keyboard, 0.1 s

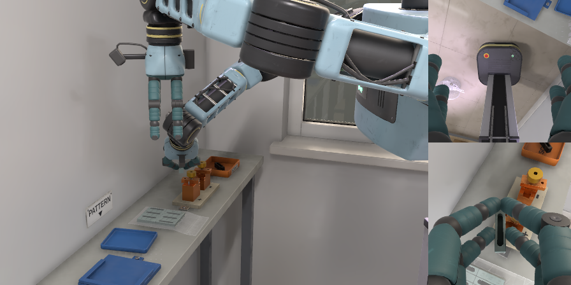R -84 485 1377, -7 63 77, 100 0 9, 0, tips 19 -6 130, 19 8 131, -19 13 131, -19 -12 131. L -81 258 933, 0 100 0, -8 0 100, 112, tips 19 66 131, 19 -66 131, -19 -66 131, -19 66 131. Base. Camera 618, 0 30 95, 100 -1 0

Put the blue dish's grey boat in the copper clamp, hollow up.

R> d6 w12 e4
